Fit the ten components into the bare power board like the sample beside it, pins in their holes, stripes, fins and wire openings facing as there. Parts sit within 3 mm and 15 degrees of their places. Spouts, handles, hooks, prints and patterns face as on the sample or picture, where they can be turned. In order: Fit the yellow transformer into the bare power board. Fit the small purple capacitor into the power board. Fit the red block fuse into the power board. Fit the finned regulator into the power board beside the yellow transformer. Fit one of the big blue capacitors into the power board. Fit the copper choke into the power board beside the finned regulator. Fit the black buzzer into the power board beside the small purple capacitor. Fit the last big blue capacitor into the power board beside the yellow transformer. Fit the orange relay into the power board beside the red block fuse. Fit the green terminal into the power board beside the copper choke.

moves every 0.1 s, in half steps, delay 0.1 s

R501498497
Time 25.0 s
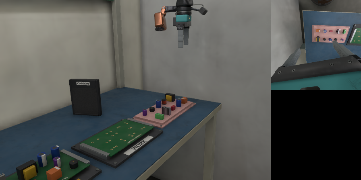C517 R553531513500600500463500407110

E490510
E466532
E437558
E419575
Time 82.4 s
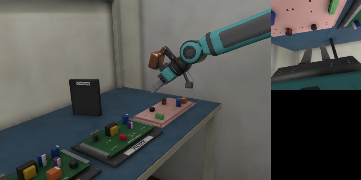C517 R519572488436570532455500411029

R560514564500460500500
R564522571500456500500
R561534567501458502500
R550542556501466502500
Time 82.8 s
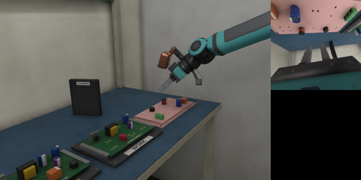C517 R529575499431570518475500403029

R533546536502478502500
R520538519502488500500
R509526505
R504512499
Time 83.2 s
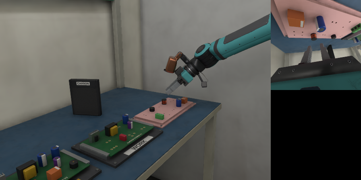C517 R534582505428569509488500401029

hold
hold
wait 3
R500496496
hold
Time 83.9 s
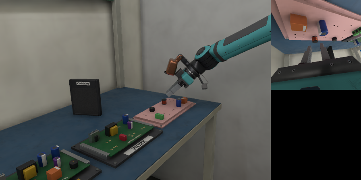C517 R534584505429570509488500401029

hold
hold
R496502499
R490506499
R482514500
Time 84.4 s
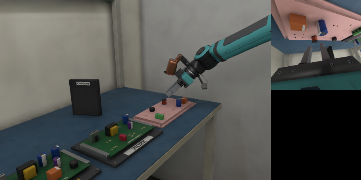C517 R534584505429570509488500401029

R478520503
R478528503
R482530502
R490526501
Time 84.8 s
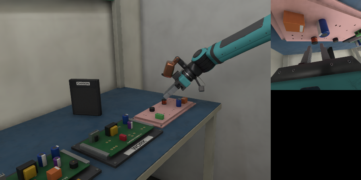C517 R530588505429570509488500401029

R496518500
hold
R500504498
hold
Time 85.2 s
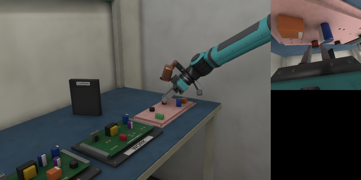C517 R529591506429570509488500401029

hold
hold
R502498498500500500493
hold
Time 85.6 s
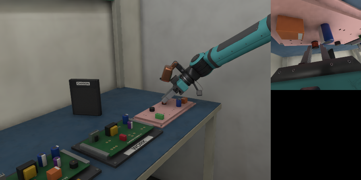C517 R529591506429570509488500401022

R502498498500500500493
hold
R502494498500500500493
R502482498500500500504
R499466494
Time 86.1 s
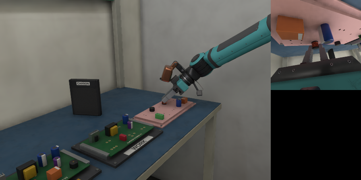C517 R529591505429570509488500401021

R487442477
R474426453
R454426423
R441440400
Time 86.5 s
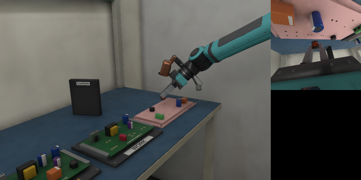C517 R526581500429570509488500401022

R431462386
R427476380
R426488378
R426494376
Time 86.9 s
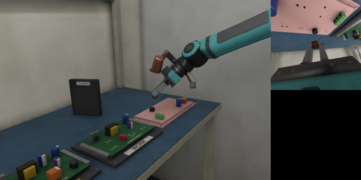C517 R514576482429570509487501401022

R426496374
R426496374
R426496376
R426496376
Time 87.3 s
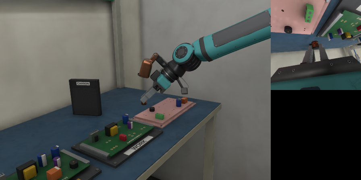C517 R502576462429570509487501401022

R426496376
R426498376
R426498376
R426500376
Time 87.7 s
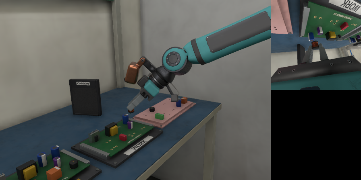C517 R490576442429570509488501401022

R426504378
R431512382
R439526399
R454536421
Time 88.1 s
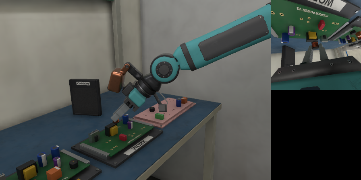C517 R478578423429570509488501401022

R472540451
R487534475
R499522492
hold
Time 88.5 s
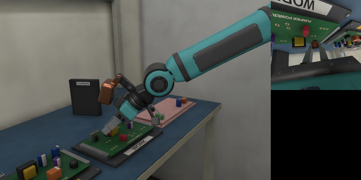C517 R474584417429570509488500401022

hold
R502498500
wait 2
R502502502
R502506502
